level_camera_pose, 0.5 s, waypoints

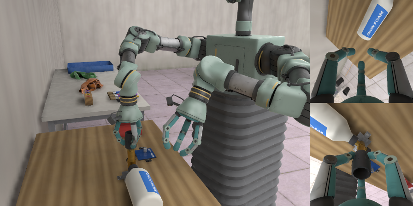R -95 439 898, 0 100 0, -41 0 91, 33, tips 0 -25 146, 21 13 146, -22 13 146. L 56 359 697, -42 87 -28, 14 36 92, 36, tips 0 26 147, 22 -13 147, -22 -13 147. Base. Camera 1433, 0 31 95, 100 1 0
R476610474500600500459500591033t500500500i500500500m500500500 L514590424458587472514536592036t500500500i500500500m500500500 B500500500

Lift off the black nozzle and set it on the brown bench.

R476608474500600500400500491019t500535478i461474466m541477465
